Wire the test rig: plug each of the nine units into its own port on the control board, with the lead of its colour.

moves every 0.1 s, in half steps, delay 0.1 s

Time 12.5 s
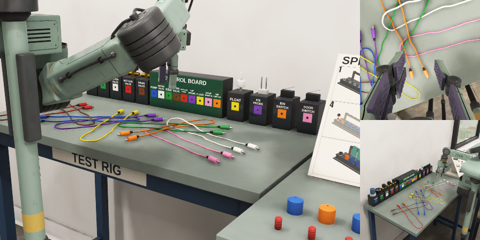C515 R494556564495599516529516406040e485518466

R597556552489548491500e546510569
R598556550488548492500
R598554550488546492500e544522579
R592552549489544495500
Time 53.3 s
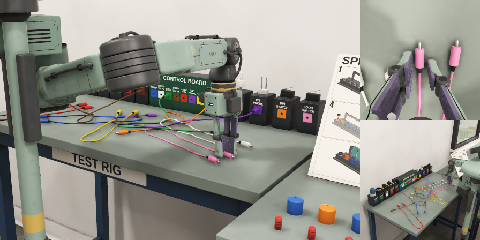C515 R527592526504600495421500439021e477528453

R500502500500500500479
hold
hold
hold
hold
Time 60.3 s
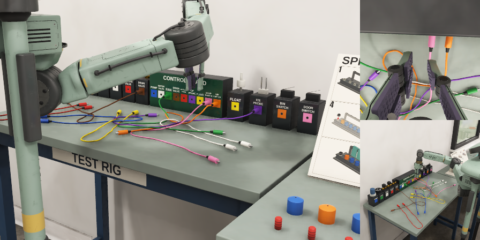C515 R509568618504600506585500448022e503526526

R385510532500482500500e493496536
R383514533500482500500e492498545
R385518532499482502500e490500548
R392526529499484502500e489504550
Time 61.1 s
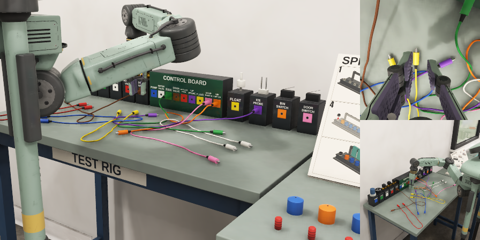C515 R463576629503600507596499471022e499526544

hold
hold
hold
hold
R498510492500502500500
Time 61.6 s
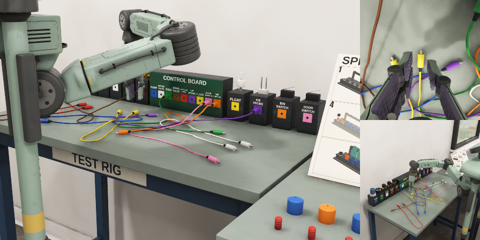C515 R461579630502600506596500471022e499528545

R495522482500504500500
R494540477500506500500
R495552475500506500500
R497548486e509516487
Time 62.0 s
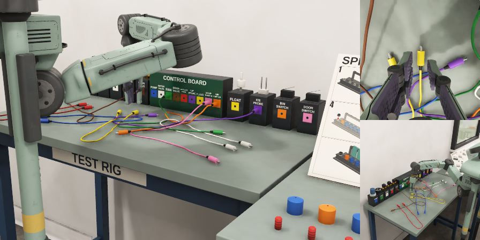C515 R460584626502600506595500469022e500530542

R499536497
R500520500
hold
hold
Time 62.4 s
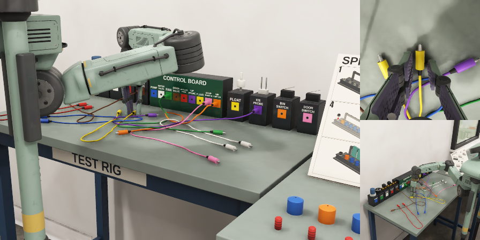C515 R460592625502600506595500467022e501533541

R500502500500500500478
hold
hold
hold
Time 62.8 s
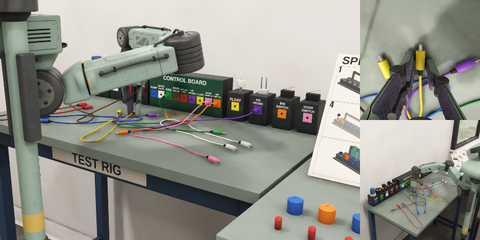C515 R460592625502600506595500467015e501533541

hold
hold
hold
hold
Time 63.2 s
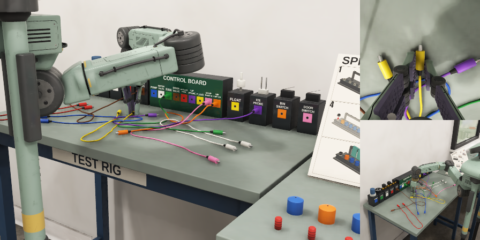C515 R460592625502600506595500467011e501533541

hold
hold
R500478500
R503450499501502498500
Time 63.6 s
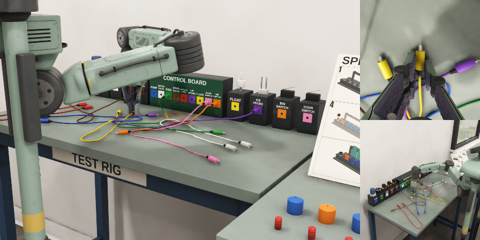C515 R460592625502600506595500467011e501533541

R513422494501504498500e494460484
R532406485503508499500e494456472
R558412474502510501500e500466452
R583426461500510500500e505478438
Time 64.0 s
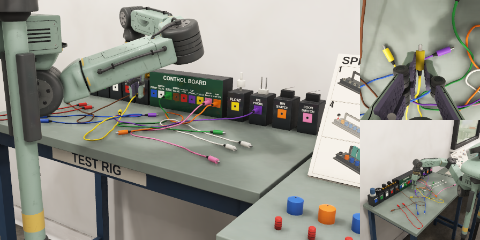C515 R465574622503600508593500463011e500526537

R599444455501510498500e506488432
R606458452501510498500e506494432
R611474448501510498500e505502434
R612490447501510498500e504510436
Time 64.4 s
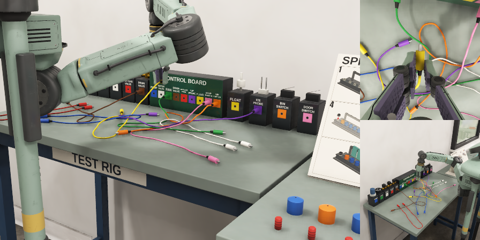C515 R487562613504600509590500456011e502523523

R611510448501512498500e505518441
R610526450502512497500e505524446
R608540452502510497500e504530450
R603548456502510497500e505534460
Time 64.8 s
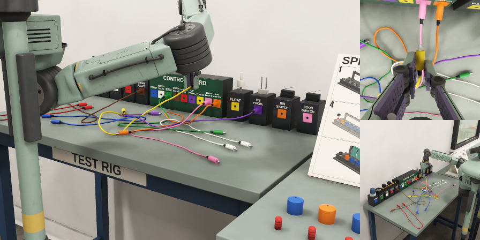C515 R512566602505599510586500449011e503527509

R600558468501510498500e507536476
R591560486501508498500e508534496
R563550506
R537538520
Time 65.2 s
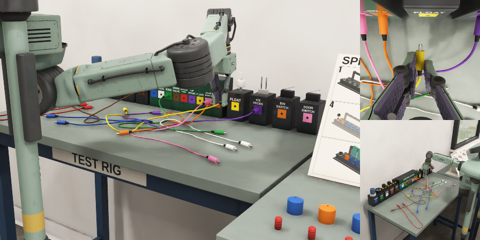C515 R533578596506599511582501443011e505535504

R517520518
hold
hold
hold
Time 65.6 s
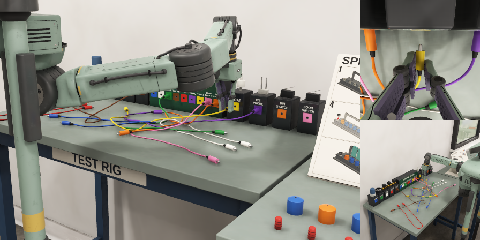C515 R536582599507599511583500444011e506538507

hold
hold
hold
hold
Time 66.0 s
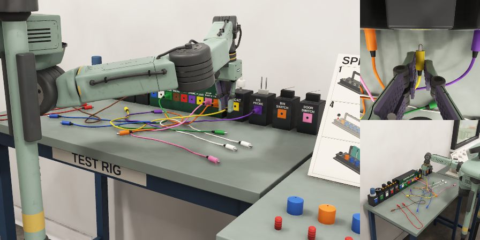C515 R536582599507599511583500444011e506538507

hold
hold
hold
R504500508
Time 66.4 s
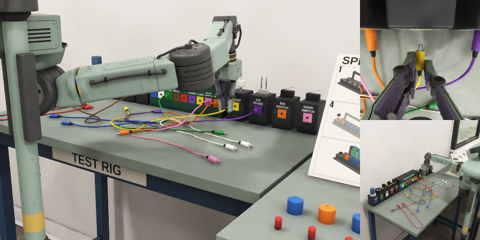C515 R536582599507599511583500444011e506538507

R509500515
R511500517
R509500515
R512500515
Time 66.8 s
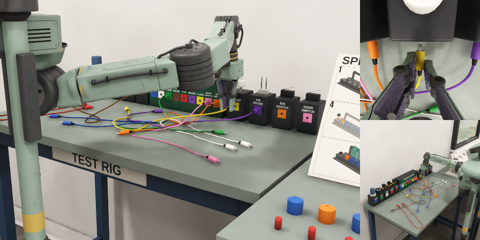C515 R538582602507599511583500444011e506538510

R512500515
R512500518
R513500520
R512500518
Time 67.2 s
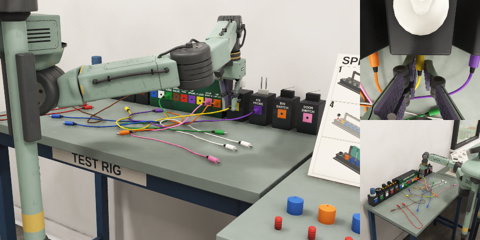C515 R540582604506599509583500444011e506538515

hold
hold
hold
hold
